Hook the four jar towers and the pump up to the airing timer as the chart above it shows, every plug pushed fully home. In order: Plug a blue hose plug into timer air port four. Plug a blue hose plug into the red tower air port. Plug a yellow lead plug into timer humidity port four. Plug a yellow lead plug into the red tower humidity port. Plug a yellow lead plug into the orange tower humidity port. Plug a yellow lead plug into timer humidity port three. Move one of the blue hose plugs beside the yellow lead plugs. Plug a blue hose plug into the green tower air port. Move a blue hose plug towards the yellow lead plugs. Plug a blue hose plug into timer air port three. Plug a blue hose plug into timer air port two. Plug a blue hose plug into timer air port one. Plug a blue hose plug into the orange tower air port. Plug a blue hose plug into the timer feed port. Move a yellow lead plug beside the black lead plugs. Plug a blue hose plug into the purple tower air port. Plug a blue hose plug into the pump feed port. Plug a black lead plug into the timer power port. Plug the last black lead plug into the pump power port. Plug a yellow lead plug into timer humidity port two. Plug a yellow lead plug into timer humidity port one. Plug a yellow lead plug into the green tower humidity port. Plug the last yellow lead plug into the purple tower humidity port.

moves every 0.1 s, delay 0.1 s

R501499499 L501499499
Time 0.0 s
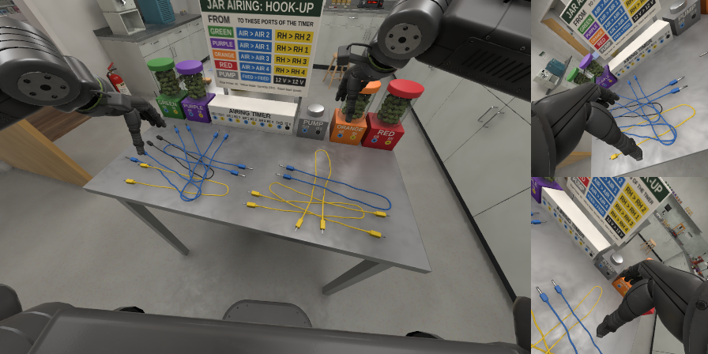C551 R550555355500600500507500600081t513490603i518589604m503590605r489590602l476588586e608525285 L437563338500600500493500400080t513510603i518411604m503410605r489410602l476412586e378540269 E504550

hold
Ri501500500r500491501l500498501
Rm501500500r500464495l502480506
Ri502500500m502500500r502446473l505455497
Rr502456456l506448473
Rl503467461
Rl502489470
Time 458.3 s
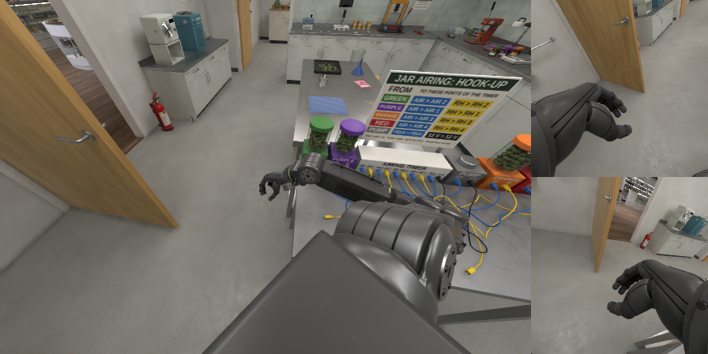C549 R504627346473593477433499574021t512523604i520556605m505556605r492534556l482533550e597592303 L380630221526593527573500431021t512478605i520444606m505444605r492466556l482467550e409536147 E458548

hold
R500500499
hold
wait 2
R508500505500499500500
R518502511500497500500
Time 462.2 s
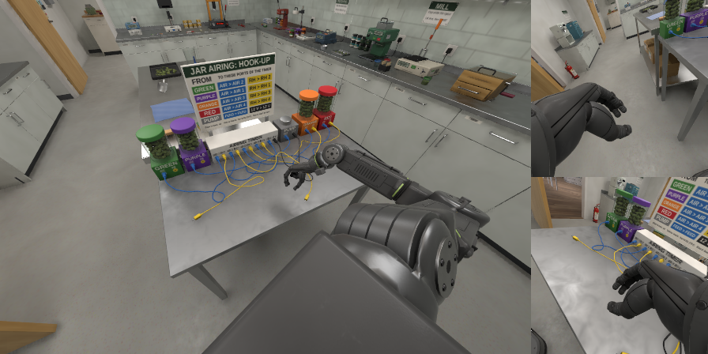C549 R528632362476593471422499563021t512523604i520556605m505556605r492534556l482533550e599587302 L380630221525593527573501431021t512478605i520444606m505444605r492466556l482467550e408536147 E458548

hold
hold
hold
hold
hold
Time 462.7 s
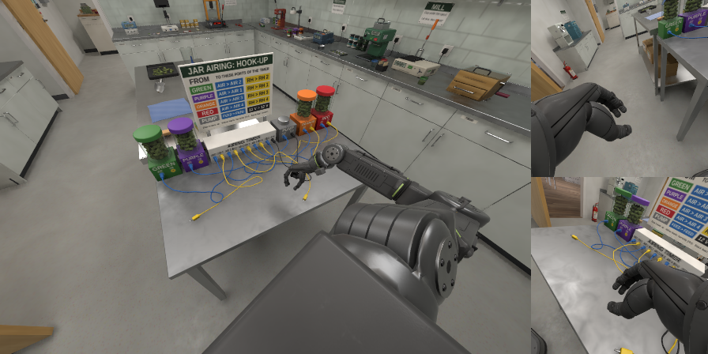C549 R528631362476593471422500563021t512523604i520556605m505556605r492534556l482533550e602587302 L380630221526593527573500431021t512478605i520444606m505444605r492466556l482467550e409536147 E458548

R511502507500498500500
R521504515500496500500
R537507526500493500500
R550511534500491500500
R555519537500490500500
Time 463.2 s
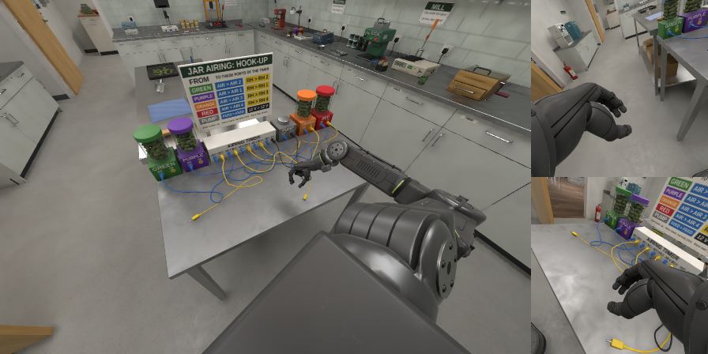C549 R535633367478593470419500559021t512523604i520556605m505556605r492534556l482533550e601587303 L380630221526593528573500431021t512478605i520444606m505444605r492466556l482467550e409536148 E458548

R552528533500490500500
R537534521500492500500
R521534509
R509526501501497499500
hold
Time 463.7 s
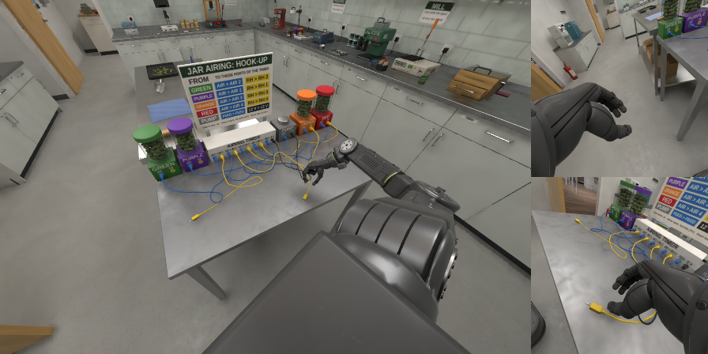C549 R551644376480592467413499550021t512523604i520556605m505556605r492534556l482533550e595589310 L380630221526593527573500431021t512478605i520444606m505444605r492466556l482467550e409536147 E458548

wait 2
R500500499
hold
R500501498
R498511495500501500500
R496521491500502500500e498508494
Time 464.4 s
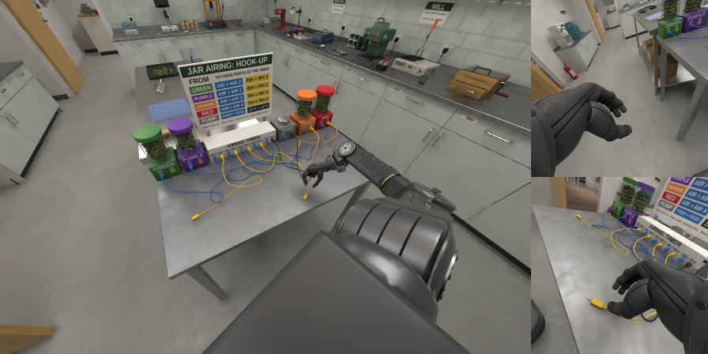C549 R551647376481593467413500549021t512523604i520556605m505556605r492534556l482533550e594590311 L380630221526593527573500431021t512478605i520444606m505444605r492466556l482467550e409536147 E458548

R495530489e496512493
R494533488500502500500e495513492
R494531489
R495526490t500502500i500497500m500497500
R496517493t500505500i500495500m500495500
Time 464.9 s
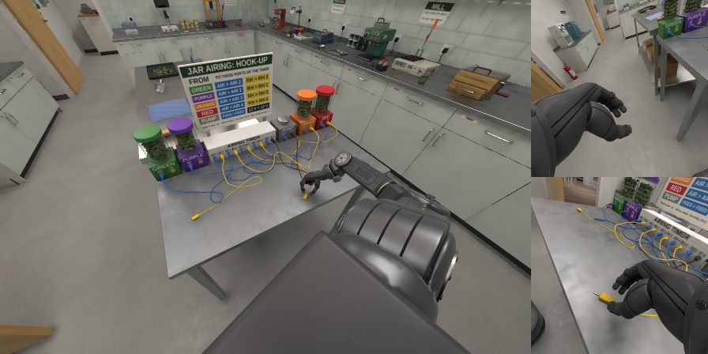C549 R549657372481593467414500551021t512523604i520556605m505556605r492534556l482533550e592594308 L380630221526593527573500431021t512478605i520444606m505444605r492466556l482467550e409536147 E458548

R498510495i500495500
Rt500504500i500495500m500495500
Ri500495500m500495500
Rt500501499i500499499m501500500
Rt501513496i499495498m500497498r500500499l500500499
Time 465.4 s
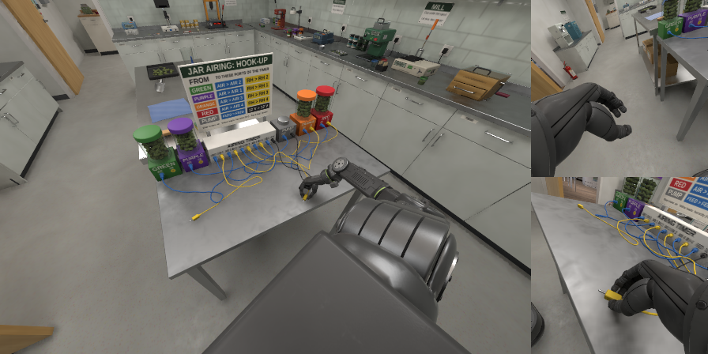C549 R548661371480593468414500551012t512526605i520550606m505550605r492534556l482533550e591596308 L380630221526593528573500431021t512478605i520444606m505444605r492466556l482467550e409536148 E458548

Rt503524491i498491496m500492496r500500497l500500498
Rt504529487i498487495m499488495l501500498
Ri498486494m499488494l501500498
Rt503527487m499487494r500500498l501501498
Rr500500498
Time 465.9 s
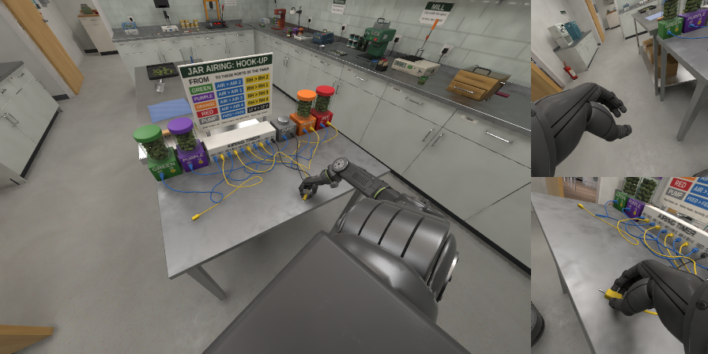C549 R548662371480593468414500551008t513529604i521550605m505550604r492534553l483533548e591596308 L380630221526593528573500431021t512478605i520444606m505444605r492466556l482467550e409536148 E458548

R501499500i496486494r500500498l500500498
R502488500
R505475502500500499500r500500498l500500498
R518460509498501496500t503519492i498489496m498490496r500500498
R533451518496502493500t503520492r500501498l500501498e515464515
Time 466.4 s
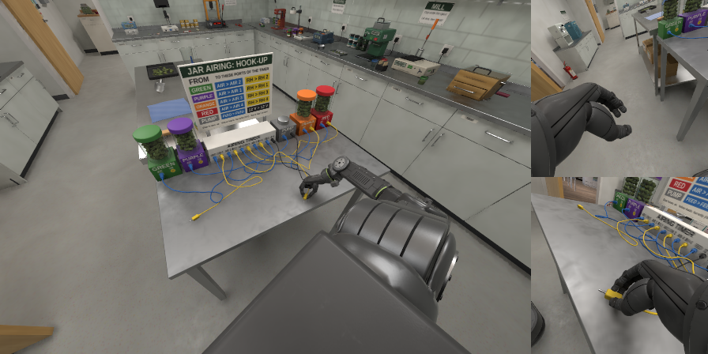C549 R549659371481593468414500551008t513529604i520550605m507550604r492533550l482533545e592595307 L380630221526593527573500431021t512478605i520444606m505444605r492466556l482467550e409536147 E458548

R543443526494503491500t503523490i498488495m498488494r500501498e514450526
R546436531493504489500t504525488i497486494m499487493e512437531
R541428531493505489500t504527487i497485494r500501499l500501499e508433532
R531422530493507490500e503439526
R515419530493511491500
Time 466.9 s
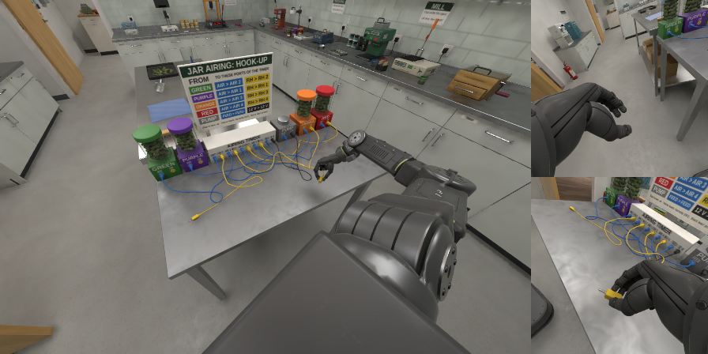C549 R564637380490592462417514555008t513529604i520550605m506550604r492534548l482534543e598576315 L380630221526593527573500431021t512478605i520444606m505444605r492466556l482467550e409536147 E458548

R497420530492517491500
R471433529491526491500r500501499
R449450527491534492500
R439469522491540493500
R441484516492543495500
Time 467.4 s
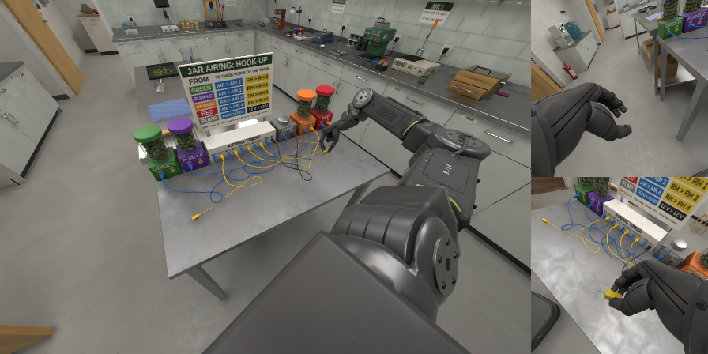C549 R561609392490588454437530571008t513529604i520549605m506550604r492536547l482535543e595560324 L380630221526593527573500431021t512478605i520444606m505444605r492466556l482467550e409536147 E458548

R459499507493546497500
R478511499495547499500
R497520492496548500500
R509526488497548501500
R515530486497548501500e518527471
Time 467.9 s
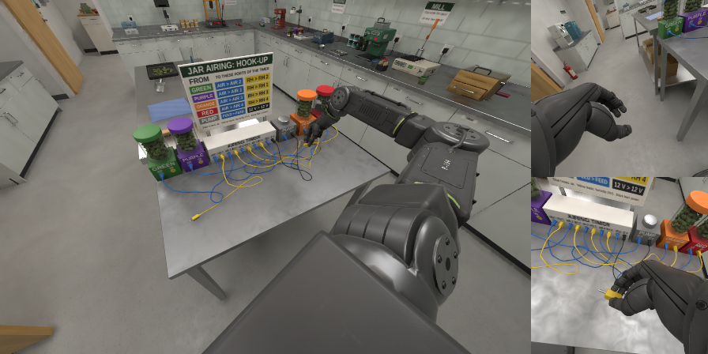C549 R545608395467585459490540591008t513529604i520549605m506550604r492536547l482535542e596560324 L380630221526593527573500431021t512478605i520444606m505444605r492466556l482467550e409536147 E458548

R517531485497548501500e516523472
R518532484497548501500e514520473
R517531484498548502500e511519476
R517531483498548502500e509516479
R516531484498547502500e507513482
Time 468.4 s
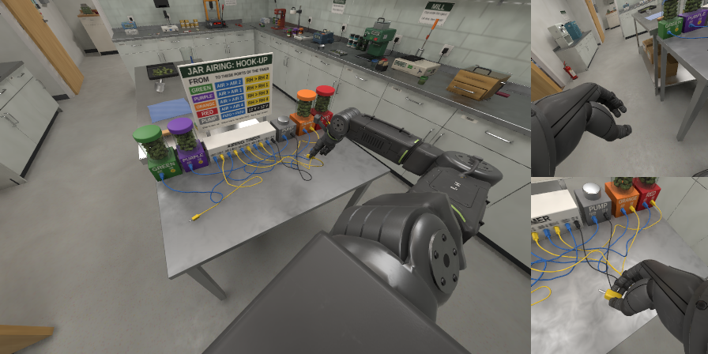C549 R551621391447583484546544577008t513529604i520549605m506550604r492536547l482535542e602570313 L380630221526593527573500431021t512478605i520444606m505444605r492466556l482467550e409536147 E458548

R514527486498542502500t504523490i497488495m498488495
R512523488499535502500t503519493i498490496m498491496
R508515492499523501500
hold
hold
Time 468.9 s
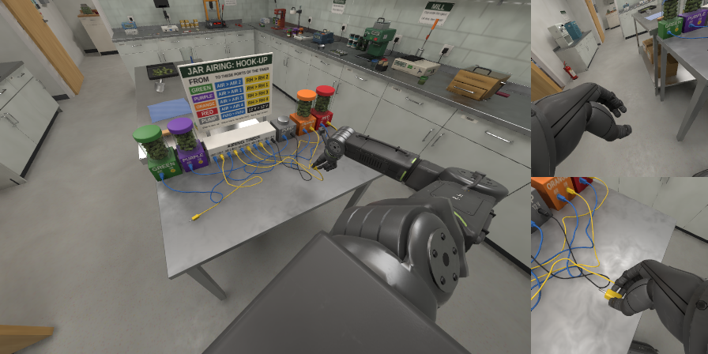C549 R556631386444582513578547542009t513528604i520550605m504550605r492536547l482535542e603575308 L380630221526593527573500431021t512478605i520444606m505444605r492466556l482467550e409536147 E458548

hold
hold
R500499499
hold
B505505507
B512513520
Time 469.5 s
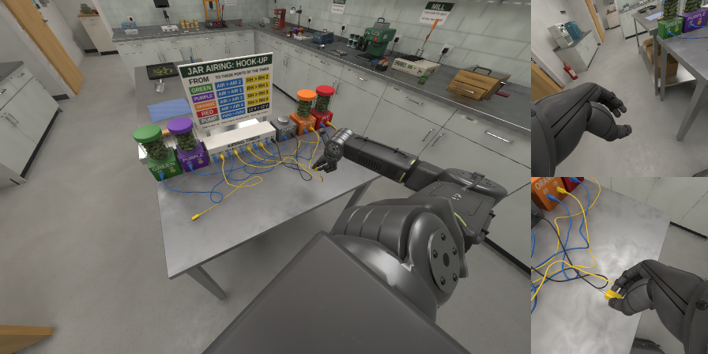C549 R556632386444582515579547538009t513528604i520550605m504550605r492536547l482535542e603575307 L380630221526593527573500431021t512478605i520444606m505444605r492466556l482467550e409536147 E458548

B521523536
B528532549
B535540559
B539546567
B542550573
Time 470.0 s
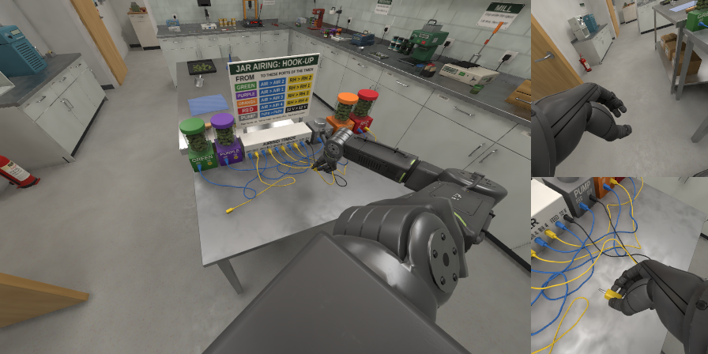C549 R555632386444582514579547539009t513528604i520550605m504550605r492536547l482535542e608575305 L380630221525593527573500431021t512478605i520444606m505444605r492466556l482467550e410536149 E458548

B542551575
B541549573
B539546568
B535541561
Rt501519492 B529534550
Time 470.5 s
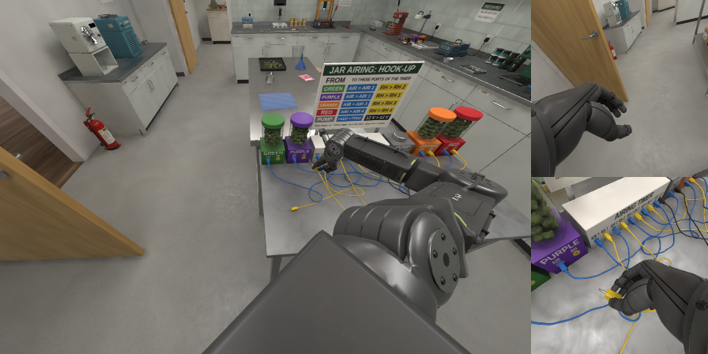C549 R557631386445582514579547538009t513528604i520550605m504550605r492536547l482535542e609575305 L381630221526593527573500431021t512478605i520444606m505444605r492466556l482467550e411536149 E458548

B522524537
B513515523
hold
hold
hold
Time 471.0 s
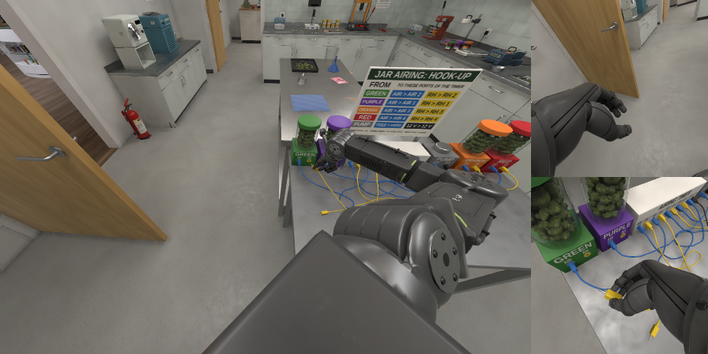C549 R557631386445582515580547538009t512528604i520550605m504550605r492536547l482535542e605575307 L381630221526593528573500431021t512478605i520444606m505444605r492466556l482467550e411536147 E458548

hold
hold
hold
hold
hold
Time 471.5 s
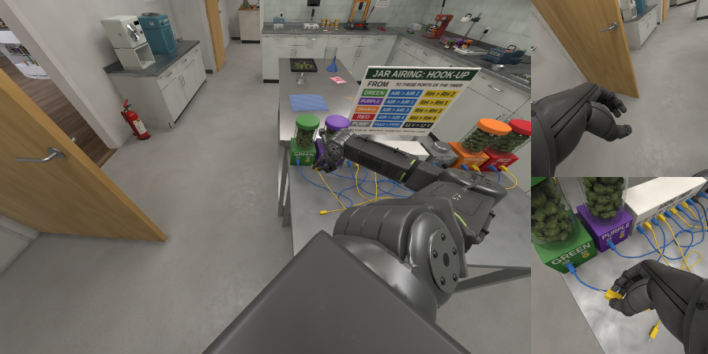C549 R556632386444582515579547538009t512528604i520549605m504550605r492536547l482535542e604575308 L380630221526593527573500431021t512478605i520444606m505444605r492466556l482467550e409536147 E458548

hold
R502505505500508501500
R501511512500516501500
R501521521499528502500
R502530527499535502500
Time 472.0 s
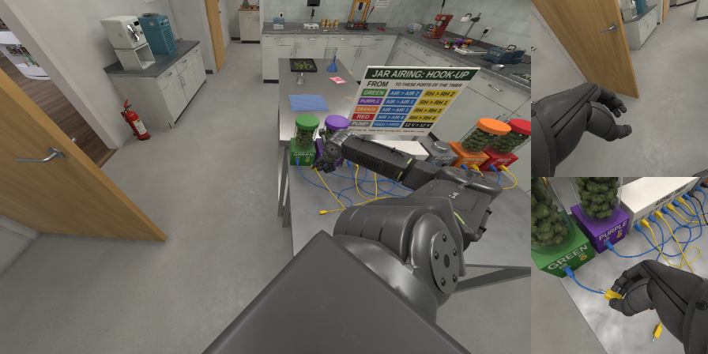C549 R556634388445581520582548531009t512528604i520549605m504550605r492536547l482535542e602575309 L380630221526593527573500431021t512478605i520444606m505444605r492466556l482467550e409536148 E458548

R505540531500533502500t503522491i498488496m500490496e474498537
R507547531500528501500t503526488i497487494m500488494e470519528
R506544532501518501500t503527487i497486494e468534520
R502535531
R499522524
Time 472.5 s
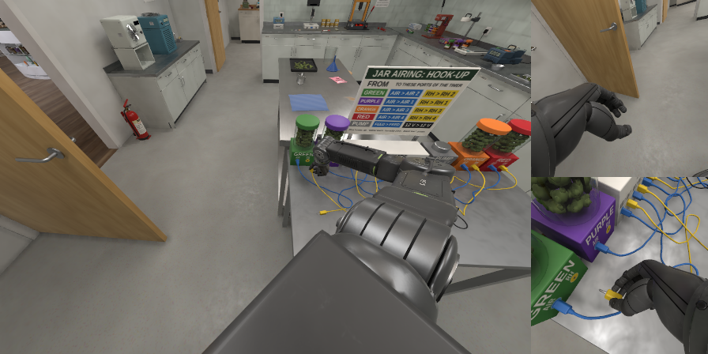C549 R559650401454580538586550498008t512529604i519549605m504550605r492536547l482535542e593577321 L380630221526593527573500431021t512478605i520444606m505444605r492466556l482467550e409536147 E458548

R498511514
hold
Rt503526488
Rt502519493i498490496m500491496
hold
